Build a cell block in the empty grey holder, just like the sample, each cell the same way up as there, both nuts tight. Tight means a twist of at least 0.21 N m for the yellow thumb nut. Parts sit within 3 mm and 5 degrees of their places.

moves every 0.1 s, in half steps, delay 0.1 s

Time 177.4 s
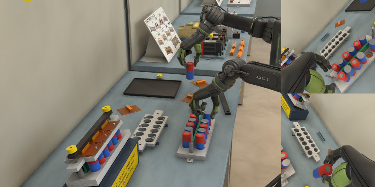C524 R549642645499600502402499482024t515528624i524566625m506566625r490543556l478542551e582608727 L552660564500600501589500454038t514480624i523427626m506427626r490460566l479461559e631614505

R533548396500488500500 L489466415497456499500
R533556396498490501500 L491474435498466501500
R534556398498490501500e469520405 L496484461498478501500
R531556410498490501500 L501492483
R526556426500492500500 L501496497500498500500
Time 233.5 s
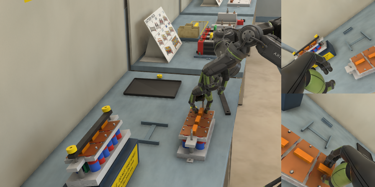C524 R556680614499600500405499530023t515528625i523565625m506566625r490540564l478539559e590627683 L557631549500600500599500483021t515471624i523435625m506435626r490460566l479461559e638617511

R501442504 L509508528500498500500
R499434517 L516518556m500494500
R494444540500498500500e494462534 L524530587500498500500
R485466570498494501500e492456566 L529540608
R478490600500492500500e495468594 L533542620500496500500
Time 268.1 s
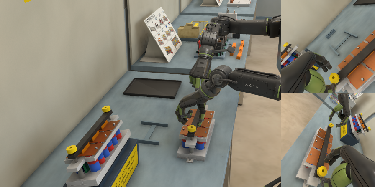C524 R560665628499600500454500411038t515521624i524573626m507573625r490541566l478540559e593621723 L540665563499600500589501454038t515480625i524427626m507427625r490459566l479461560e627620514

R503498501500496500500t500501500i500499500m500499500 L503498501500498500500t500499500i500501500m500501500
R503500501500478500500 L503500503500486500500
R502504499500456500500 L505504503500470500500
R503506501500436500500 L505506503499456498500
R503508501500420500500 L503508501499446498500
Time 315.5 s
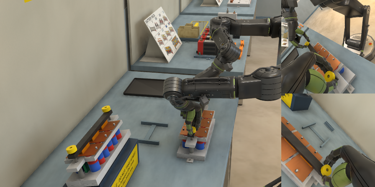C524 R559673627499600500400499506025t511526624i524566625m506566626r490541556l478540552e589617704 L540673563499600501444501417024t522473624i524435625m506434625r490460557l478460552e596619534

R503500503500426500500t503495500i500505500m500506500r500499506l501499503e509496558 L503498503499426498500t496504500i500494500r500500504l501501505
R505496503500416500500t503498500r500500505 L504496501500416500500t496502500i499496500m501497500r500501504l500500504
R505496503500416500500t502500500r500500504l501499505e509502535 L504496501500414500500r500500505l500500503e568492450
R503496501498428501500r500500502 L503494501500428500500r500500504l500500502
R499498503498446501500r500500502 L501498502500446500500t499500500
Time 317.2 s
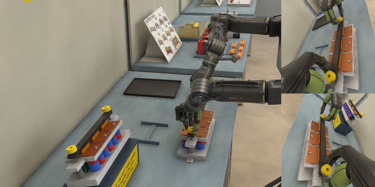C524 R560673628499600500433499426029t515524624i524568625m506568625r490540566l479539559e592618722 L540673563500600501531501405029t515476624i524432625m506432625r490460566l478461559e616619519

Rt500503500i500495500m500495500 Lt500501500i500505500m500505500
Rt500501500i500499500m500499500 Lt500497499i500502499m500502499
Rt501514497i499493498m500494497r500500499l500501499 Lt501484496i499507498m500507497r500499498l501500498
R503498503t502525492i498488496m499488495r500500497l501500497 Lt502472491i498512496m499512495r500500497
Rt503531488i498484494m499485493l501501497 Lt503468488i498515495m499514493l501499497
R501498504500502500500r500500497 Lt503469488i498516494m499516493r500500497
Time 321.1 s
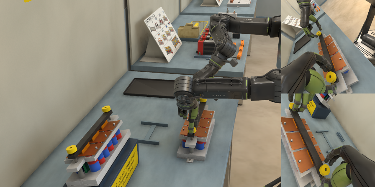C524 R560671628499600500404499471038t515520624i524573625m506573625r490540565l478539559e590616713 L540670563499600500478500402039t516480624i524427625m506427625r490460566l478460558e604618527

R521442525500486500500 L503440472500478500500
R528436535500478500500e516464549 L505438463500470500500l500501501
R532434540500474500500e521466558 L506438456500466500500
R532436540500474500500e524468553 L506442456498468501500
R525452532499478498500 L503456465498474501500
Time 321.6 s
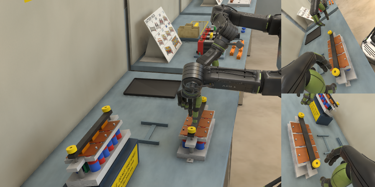C524 R566655636498600500411499454038t515520624i524573625m506573625r490540566l478539560e594608724 L541655553499600500502500400039t516480624i524427625m506427625r490460566l479461560e610614523

R518468522499486498500 L501468479500482500500
R508484510500492500500 L501482489500490500500
hold
R503498501 L503498501
hold
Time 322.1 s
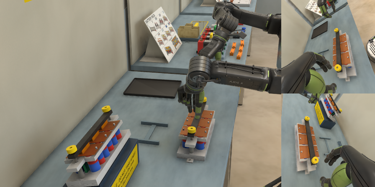C524 R568649639499600500416499446038t515520624i524573625m506573625r490540566l478539560e597605730 L541649548499600500514500401039t516480624i524427625m506427625r490460566l478461560e614613521

R503498503
hold
hold
L503496503
hold
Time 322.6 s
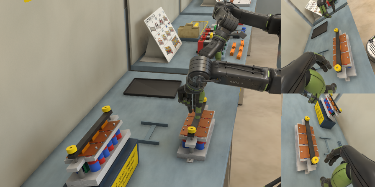C524 R569649640499600500416499446038t515520624i524573625m506573625r490540566l478539560e597605731 L541649548499600500514500401039t516480624i524427625m506427625r490460566l478461560e614613521

L503496503
hold
hold
hold
hold
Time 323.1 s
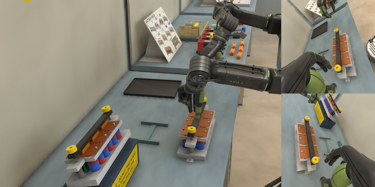C524 R568649640499600500416499446038t515520624i524573625m506573625r490540566l478539560e597605731 L541649549499600500514500401039t516480624i524427625m506427625r490460566l478461560e614613521

done
